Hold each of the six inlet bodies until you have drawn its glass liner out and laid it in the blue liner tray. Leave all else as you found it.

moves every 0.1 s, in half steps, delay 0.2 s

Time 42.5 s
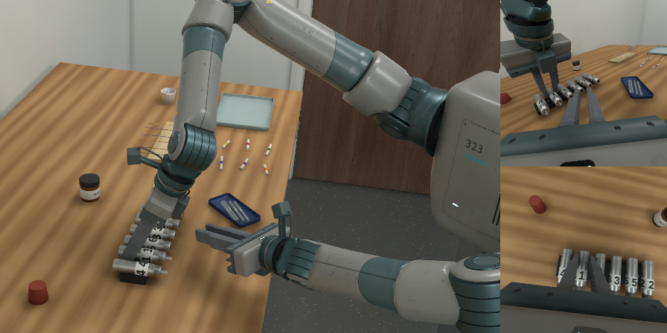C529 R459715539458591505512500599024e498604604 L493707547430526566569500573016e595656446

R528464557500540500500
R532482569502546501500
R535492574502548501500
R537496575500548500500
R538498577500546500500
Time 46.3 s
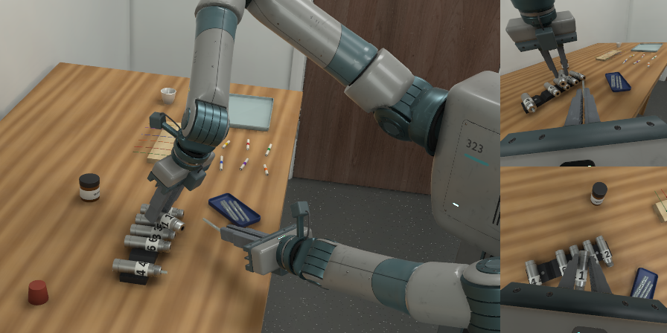C529 R468709559465591523553499585024e502599612 L505709555440531574577500563005e595654447

R477498441500462500500 L526510618491528495500
R477498441498460499500 L522516599491526495500
R479498441498462499500 L518524579493520495500
R481496446500466500500 L514530550497514497500
R485496454499470502500 L510530525
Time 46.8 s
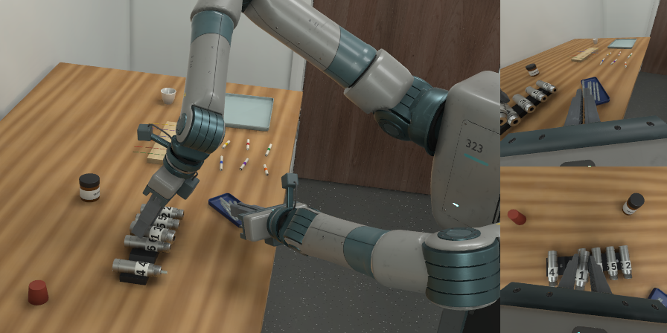C529 R463710548460591513531500595024e501600608 L509711577455538581588501548005e587654459

R490494469499480502500 L505522508500502500500
hold
hold
hold
R504496499
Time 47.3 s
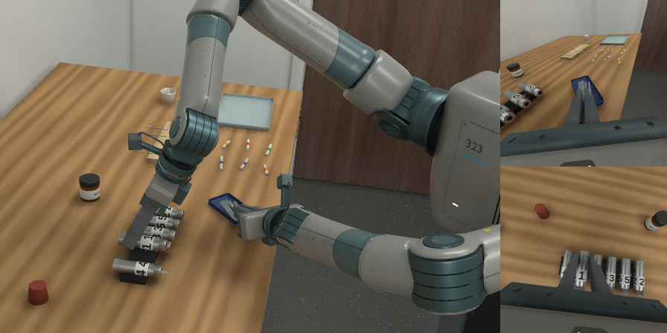C529 R459710539458590505512500599024e500601606 L511717584460540583590500543005e585660464

hold
hold
hold
hold
hold
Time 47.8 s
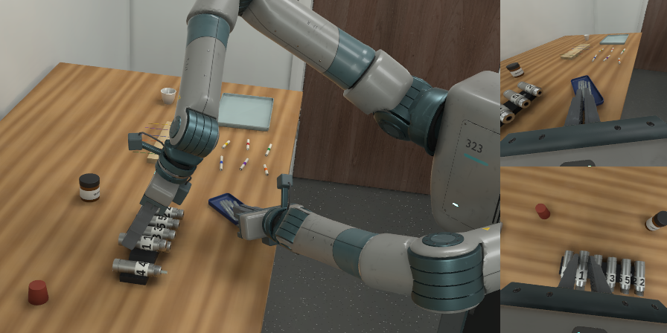C529 R459710539458590505512500599024e500601605 L511717584460540583590500543005e585660464

L503498499500500500511
hold
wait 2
R504502499 L500488494500498500500
R504514499 L496474482501496503500
R504526499 L485462460503490503500
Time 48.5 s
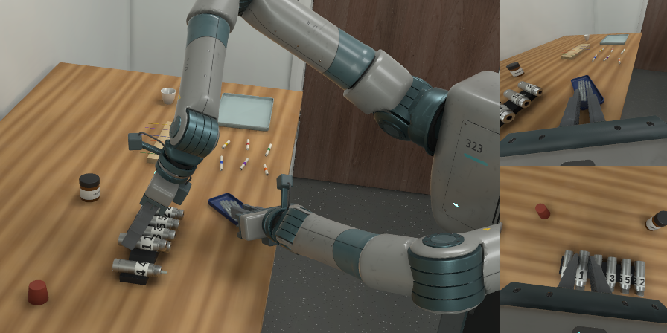C529 R459710539458590505512500599024e500601605 L511717583460540583590500543016e585660463

R503532499 L474460437505482504500
R503530499 L464466417507476505500
R504524501 L459476402506472506500
R504514501 L457482395508472507500
L457486391508472507500
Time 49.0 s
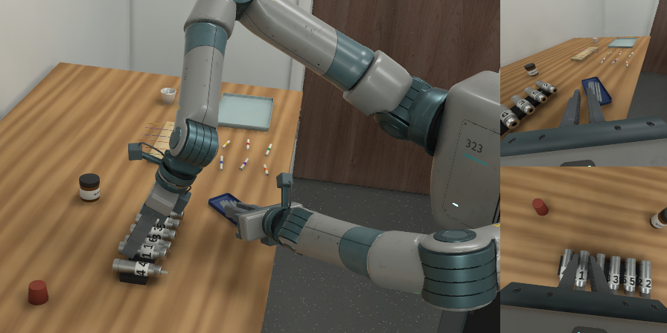C529 R459716539458590505512500599024e498604603 L506711573451537579585500553016e589654456

R504502501500500500510 L457488391508472507500
R503498499500500500505 L458490393506472506500
R503498499 L459490400506474506500
L463490408507476505500
L468492423505480504500
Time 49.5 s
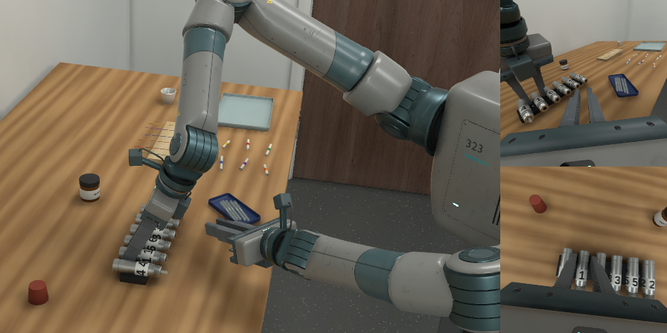C529 R459718539458590505512500599029e498605603 L496708550434530569573501569016e595655446

L477492441505484504500
R502486501 L485494459503488503500
R502464501
R502452488 L499496491
R500456466
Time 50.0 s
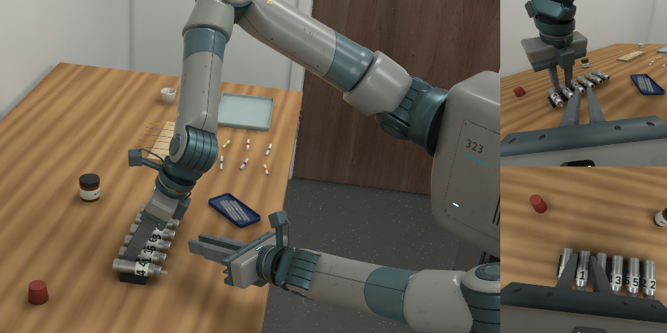C529 R459717539458591505512500599029e498604603 L490707536426526562564500577016e599657442

R497472448
R495488443
R497498456
hold
R501498492
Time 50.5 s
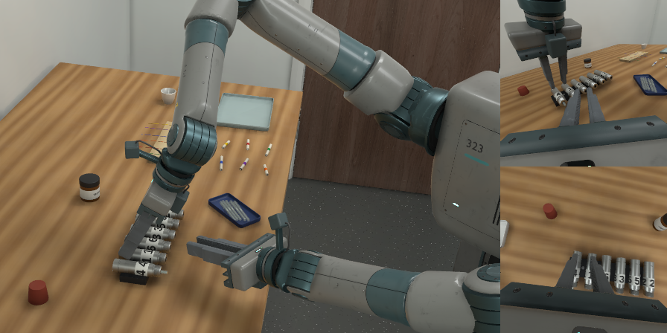C529 R458711531458591505512500599029e499601596 L490707536425526561563500578016e599657442

hold
hold
hold
R503514499
R504532499
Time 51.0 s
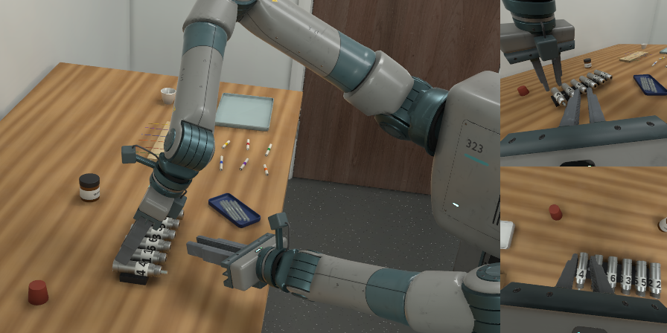C529 R458711529458591505512500599029e499601595 L490707536425526561563500577016e599657442

R504538501
R504534501
R502518501
hold
hold
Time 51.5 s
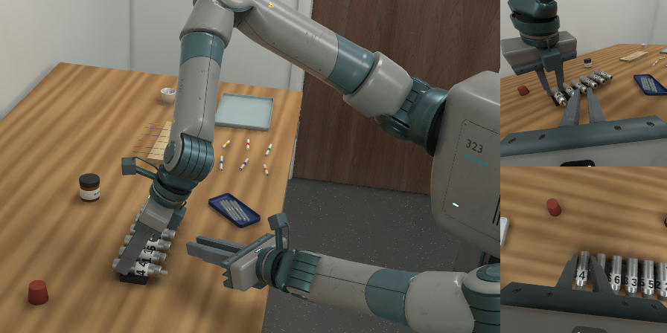C529 R458717529458591505512500599029e497604592 L490707536425526561563500577016e599657442

R503498499500500500471
hold
hold
hold
R503494499
R503474499
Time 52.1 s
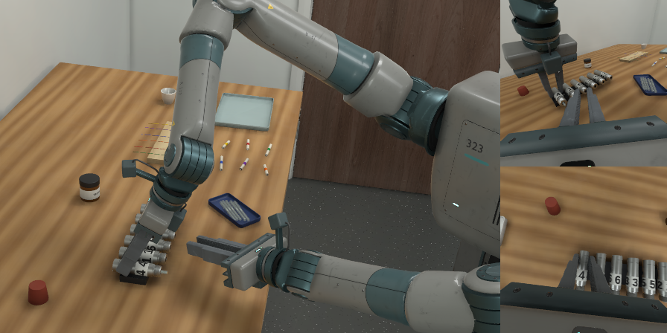C529 R458718529458591505512500599024e497604592 L490707536425526561563500577016e599657442

R504454501500502500500e505488521
R507440517500512500500e503494533
R511442536500524500500e498504540
R514460554500536500500e498506540
R516480567500540500500
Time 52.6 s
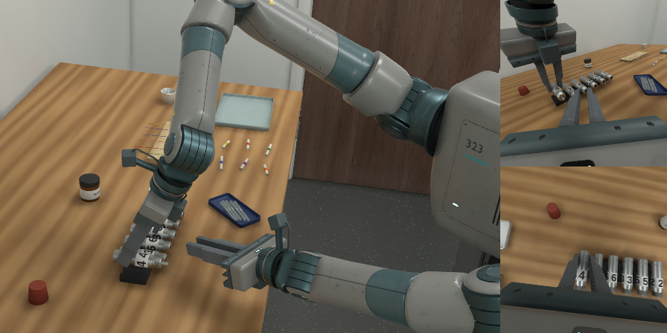C529 R458712530458591507515500599024e498603595 L490707536425526561563500577016e599657442

R518492574500542500500
R519496577500542500500 L501498503
R521496578500544500500 L490496511
R520496575502542501500 L474496525
R518498568502538501500 L459496536
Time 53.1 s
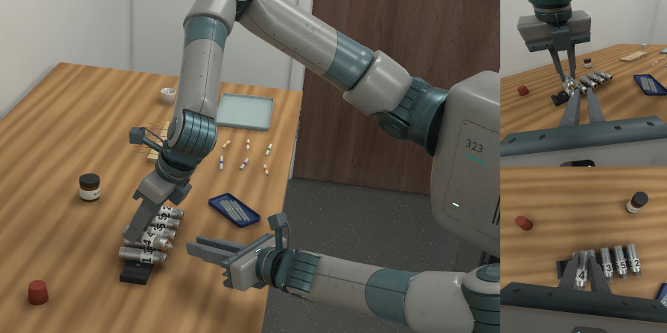C529 R462708546462591519545501589024e499603606 L489707536425526561563500577016e598657443

R516498557500532500500 L451496542
R512496536500522500500 L454496539
L463496531
R504494506 L478496520
hold
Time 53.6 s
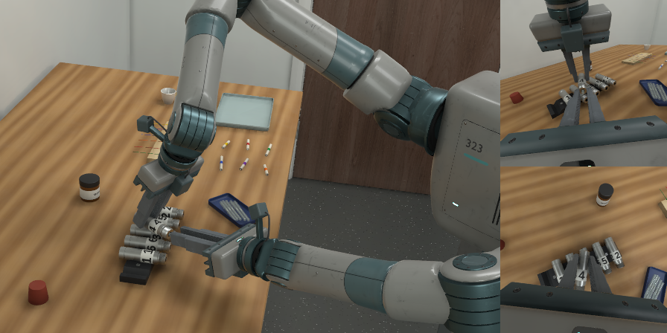C529 R464709557467591526563500578024e500603611 L480707544425526561563500577016e592659452

hold
hold
hold
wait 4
L504498501500500500484
hold
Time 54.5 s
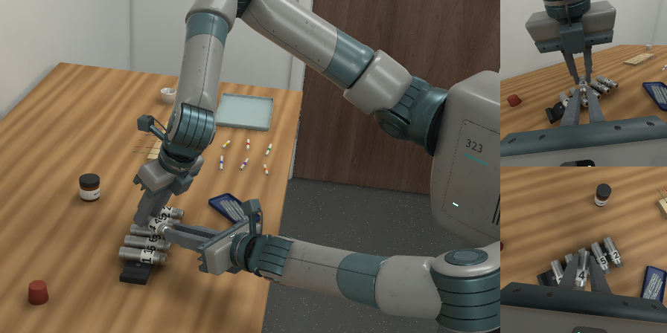C529 R464709557467591527563500578024e500603610 L478707545425526561563500577016e591659453

hold
R502496501
L510498497
L519496488
L535496474
R502494501 L550496461
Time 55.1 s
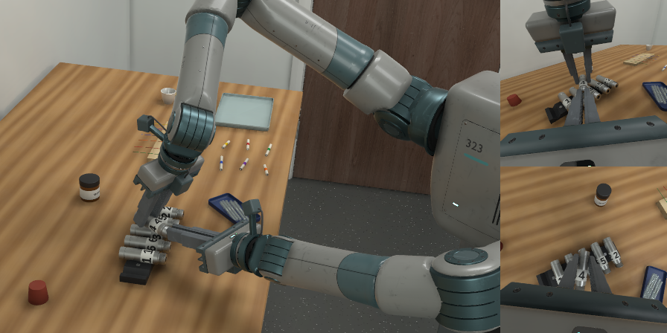C529 R464709557467591527563500578024e500603611 L479707545425526561563500578005e591659453

L564498451
L574498444
L574498442
L568496448
R501496492500494500500 L557498484498506499500
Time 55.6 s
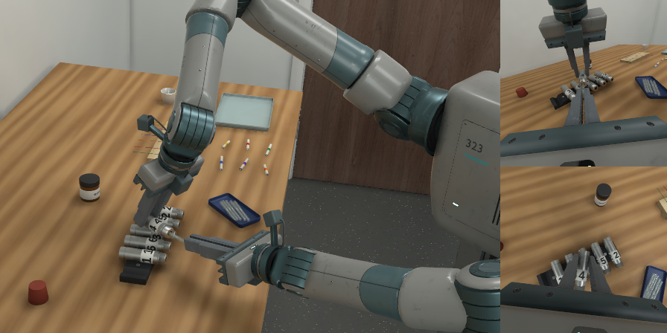C529 R464709557467591527563500578024e500603611 L490707535425526561563500578005e599656441

R497498473500482500500 L547502540497514497500
R493498455500472500500 L541506593493522495500
R490498445500468500500 L540508625491528495500
R489498441500466500500 L540508636491532495500
R490496439500466500500 L543508641492534493500
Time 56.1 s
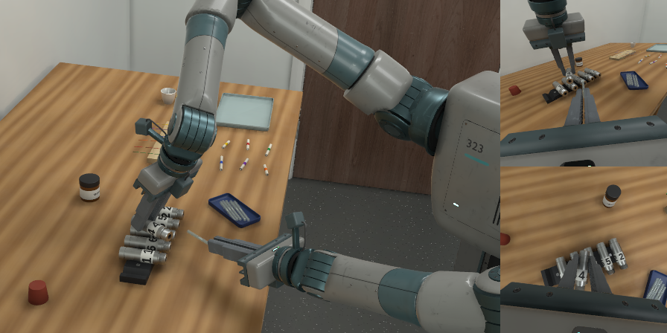C529 R463709552465591523555500584024e499603609 L499708541431528566569500572005e601654439

R490496439500464500500 L545506642492534493500
R491498442500464500500 L545506642492534493500
R491498442497464501500 L542508632491530495500
R491498442497466501500 L537516615491528495500
R493498444500468500500 L531524586493522495500
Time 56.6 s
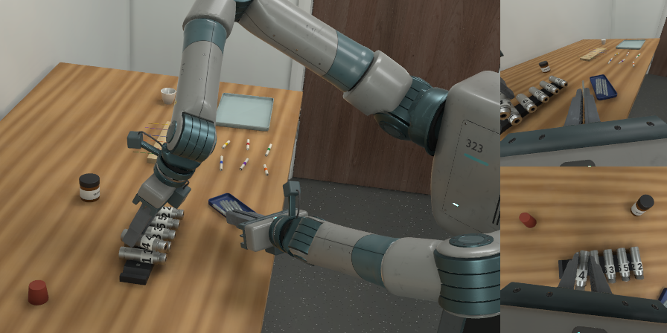C529 R460709538460591513530499595024e498603601 L508710572451537579585501552005e589653456

R494496451500472500500 L520532550
R496494463500480500500 L510530520
L506520506500502500500
R503496492
hold
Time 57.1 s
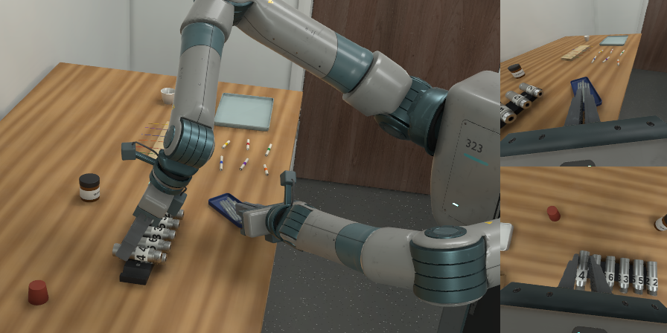C529 R458710529458591506513500599024e498604597 L512716584460540583590500544005e585658463

L502498501
hold
hold
hold
hold
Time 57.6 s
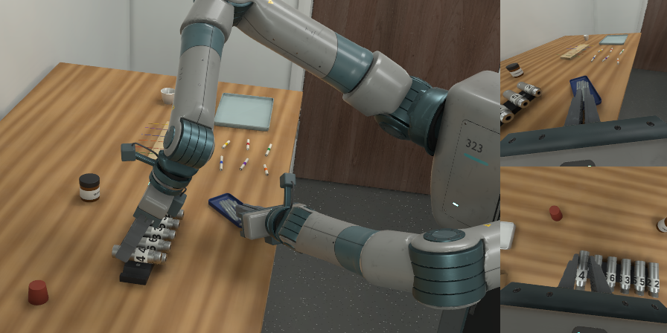C529 R458710529458591505512500599024e498604597 L512716584460540583590500543005e585658463

hold
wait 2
L503498499500500500511
hold
hold
L504496501
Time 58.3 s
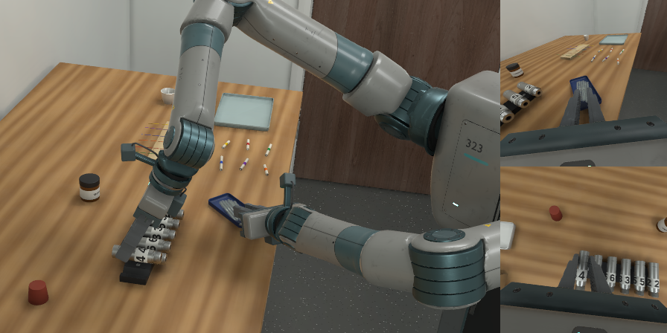C529 R458710529458591505512500599024e498604597 L512716584460540583590500543016e585658463

R502498501 L504492499
R504506501 L507474492
R504514501 L511454483
R504522499 L517430472
R503524499 L520416467
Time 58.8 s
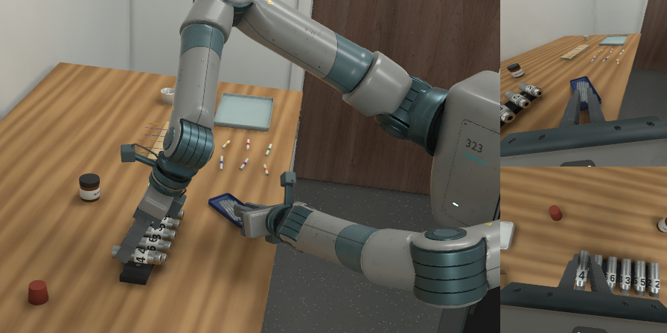C529 R458711529458591505512500599024e497604597 L512714583460540583590500544016e585657463

R503524499 L521414465
R504522501 L520422469
R504516501 L517436476
R504512501500498500510 L512450483
R502506501500498500505 L508470490
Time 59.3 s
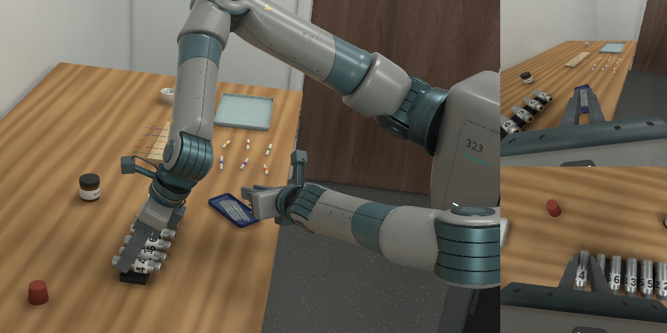C529 R458716529458591506512500599024e496607595 L515699576460540582590500544016e589643457

hold
hold
R502490501
R504462499
R504430499e511478521
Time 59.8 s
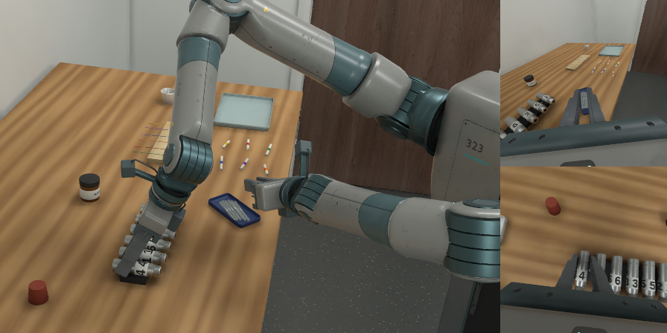C529 R458718529458591505512500599029e496608595 L516694574460540583590500543016e591639454

R504402499
R504394501500502500531 L504494499500500500540
R502404501 L504480499500500500540
R503424499 L503470499500500500533
R502454501 L502474501
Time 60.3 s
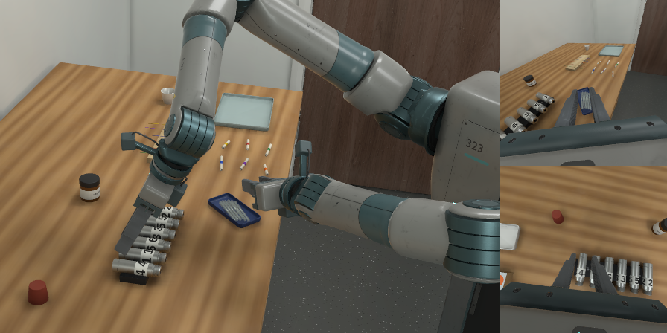C529 R458701529458591505512500599061e500601601 L516693574460540583590500543056e591639454

hold
R502492501 L502494501
hold
hold
hold
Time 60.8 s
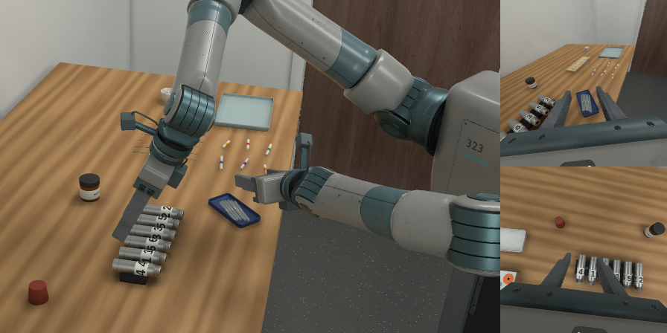C529 R458695529458591505512500599060e501598602 L516691574460540583590500543060e592636454

hold
hold
hold
hold
hold
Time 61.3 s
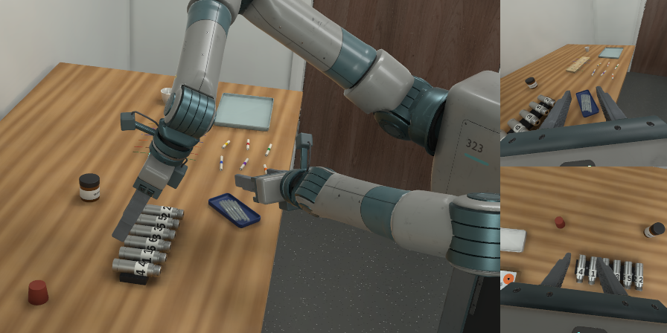C529 R458695529458591505512500599060e501598602 L516690574460540583590500543060e592636454

hold
hold
hold
hold
hold
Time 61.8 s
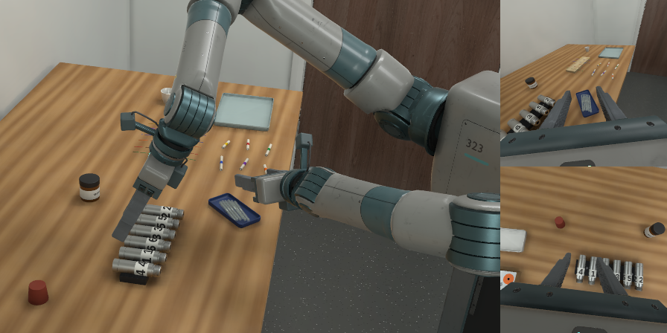C529 R458695529458591505512500599060e501598602 L516690574460540583590500543060e592636454

done
